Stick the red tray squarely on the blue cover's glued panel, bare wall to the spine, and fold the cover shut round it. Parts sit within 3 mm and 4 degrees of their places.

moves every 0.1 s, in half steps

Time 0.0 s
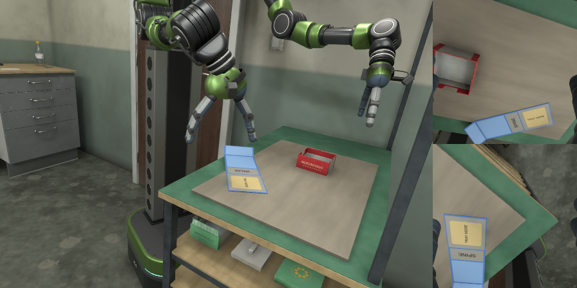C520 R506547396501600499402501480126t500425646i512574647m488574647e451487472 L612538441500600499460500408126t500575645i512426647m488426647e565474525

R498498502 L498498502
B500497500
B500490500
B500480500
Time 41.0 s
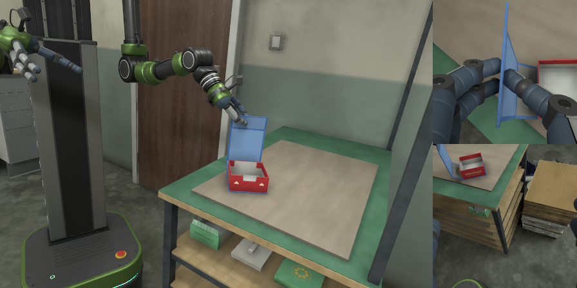C520 R404521419585550485482500402126t500425646i512574647m488574647e317524482 L525552459571568521501528404000t500505645i512490646m488491647e423526521

L500494390550500501500
L499504396550500501500
L499514402550500501500
L499522408550500501500
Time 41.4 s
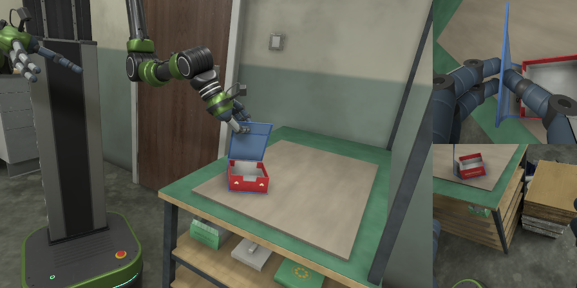C520 R404521419585550485482500402126t500425646i512574647m488574647e317524482 L525553440570558541502557418000t500505645i512490646m488491647e435522503

L498530414550500501500
L500536420550500501500
L500540426548500502500t500494498i500505498m500507498
L499542436536500502500t500498499i500502499m500502499
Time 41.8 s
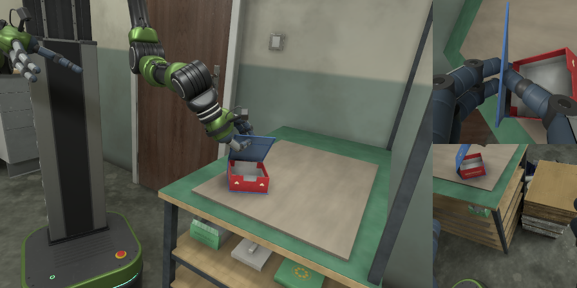C520 R404521419585550485482500402126t500425646i512574647m488574647e317524482 L526559427570544556502578437000t500506646i512490646m488491647e442513484

L499542448t500501500i500499500m500499500
L498542462496502502500t500502500i500498500m500498500
L497542472476502501500t500500499i500499500m500500499
L499546480460502500500t500500499i500498500m500499500
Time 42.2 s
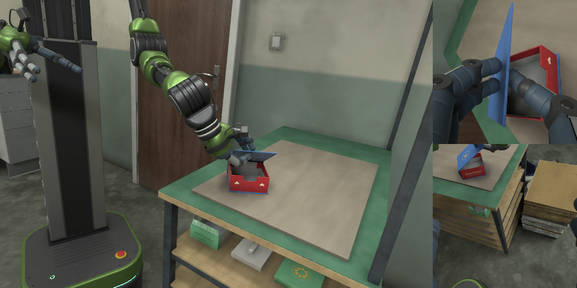C520 R404521418585550485482500402126t500425646i512574647m488574647e317524483 L526565421570544556501578438002t500508646i512488646m488489647e446506474

L499550484454500500500t500503500i500496500m500497500
L499552488452500500500t500516499i500487500m500488499
L501550488456500500500t500526498i500480500m500478498
L501540490466500498500t500533497i500474500m500471498
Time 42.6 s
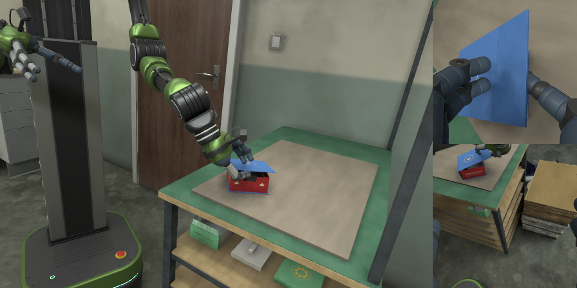C520 R404521419585550485482500402126t500425646i512574647m488574647e317524482 L526574417570557543502558419035t500526645i512474646m488474646e444510480

L500526492476502499500t500527500i500473501m500473500
L498514496486502499500t500515501i500483500m500485501
Li500493500
L498500500
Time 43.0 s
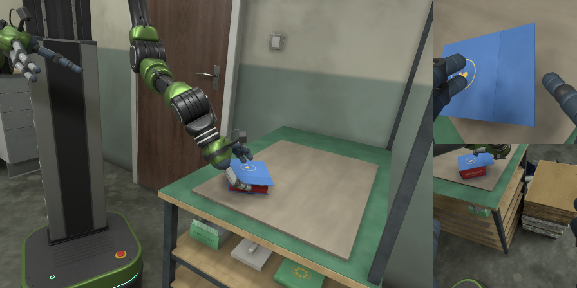C520 R404521419585550485482500402126t500425646i512574647m488574647e317524482 L526577416571560537501552414076t500547645i512454647m488454647e443512482

hold
hold
L506490504496500500500
L512482507494500500500
L519476517490500499500
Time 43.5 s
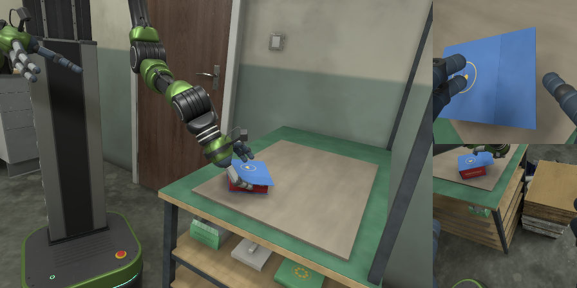C520 R404521419585550485482500402126t500425646i512574647m488574647e317524482 L527576416571561536501550413076t500547646i512455647m488454647e443513483

L519476529490500501500
L514486539
L506502544
L502526538502500500500
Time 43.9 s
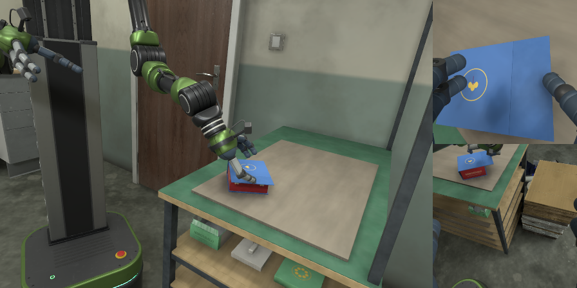C520 R404521419585550485482500402126t500425646i512574647m488574647e317524482 L529575422570563534501546411076t500547646i512455647m488454647e442515489

L500542530508500498500
L499546524518500499500t500499500
L499542524526500499500
L499528520526500501500
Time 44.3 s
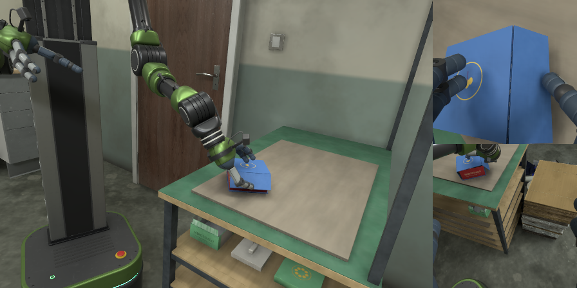C520 R404521419585550485482500402126t500425646i512574647m488574647e317524482 L529581426570560538501553415075t500547646i512455647m488454647e443515488

L497516518522500501500
L497506512
hold
hold
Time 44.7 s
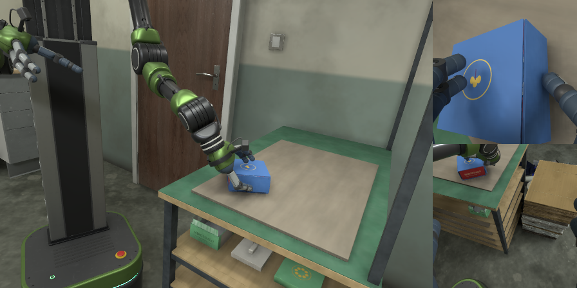C520 R404521419585550485482500402126t500425646i512574647m488574647e317524482 L529583428570556544501561421075t500547646i512455647m488454647e444514486

hold
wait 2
L500498504
L500498508
hold
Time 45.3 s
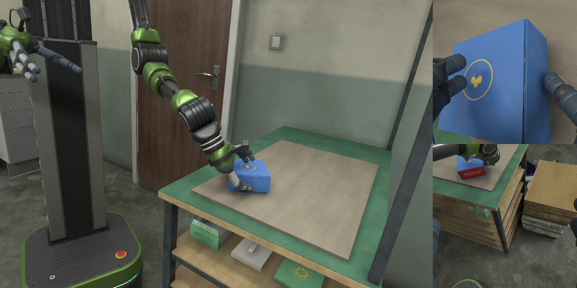C520 R404521419585550485482500402126t500425646i512574647m488574647e317524482 L529583428570556544501561421075t500546646i512455647m488454647e444514486

L498498508
L498498506
hold
hold
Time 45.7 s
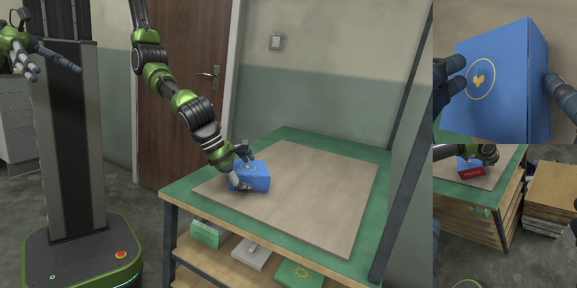C520 R404521419585550485482500402126t500425646i512574647m488574647e317524482 L529583429570556544501561421075t500546646i512455647m488454647e444514487

hold
hold
L500494498
L498488492496498500500
L491472484490498499500
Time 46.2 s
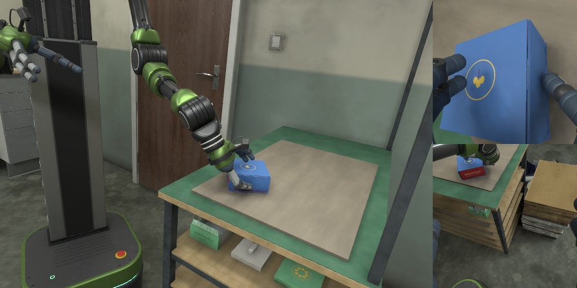C520 R404521419585550485482500402126t500425646i512574647m488574647e317524482 L529582428570556544501560420075t500546646i512455647m488454647e444514487

L481454477486500499500
L467430474482500499500
L457410472480500499500
L449400475480500499500
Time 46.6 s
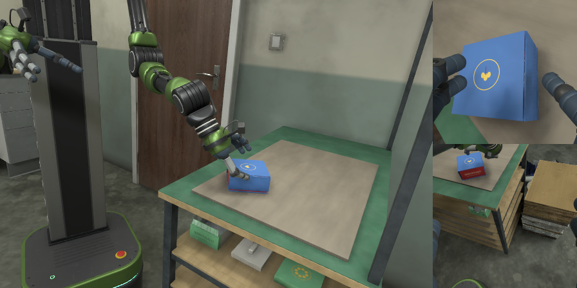C520 R404521419585550485482500402126t500425646i512574647m488574647e317524482 L524571424570560538501552415075t500546646i512455647m488454647e440517490

L449400475482500499500
L457416482484500499500
L469438486
L480462493494500500500
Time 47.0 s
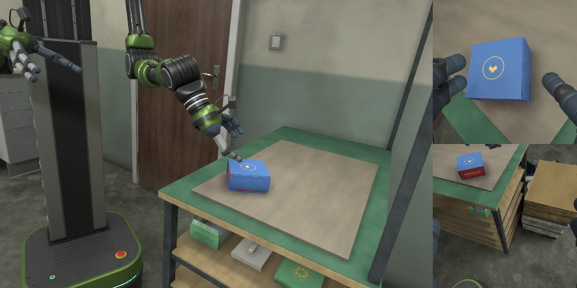C520 R404521419585550485482500402126t500425646i512574647m488574647e317524482 L518560421570563533501545411075t500546646i512455647m488454647e436519494

hold
hold
hold
hold
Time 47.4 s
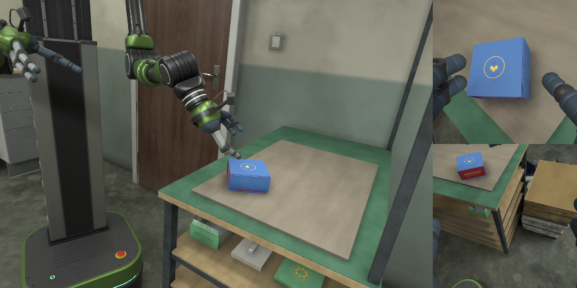C520 R404521419585550485482500402126t500425646i512574647m488574647e317524482 L517557420570563532501544410075t500546646i512455647m488454647e436519494

hold
hold
hold
hold
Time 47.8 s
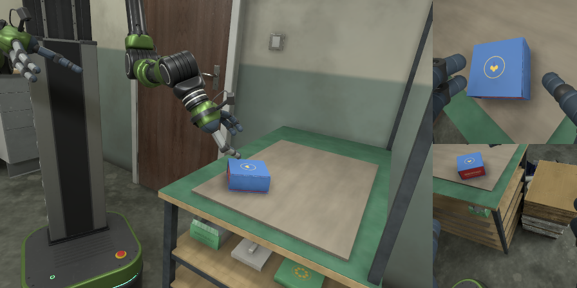C520 R404521419585550485482500402126t500425646i512574647m488574647e317524482 L517557420570563532501544410075t500546646i512455647m488454647e436519494

hold
hold
hold
hold
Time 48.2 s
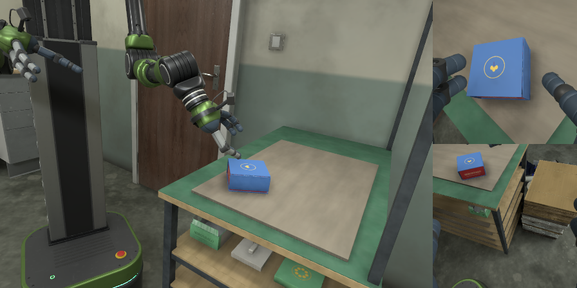C520 R404521419585550485482500402126t500425646i512574647m488574647e317524482 L517557420570563532501544410075t500546646i512455647m488454647e436519494

done
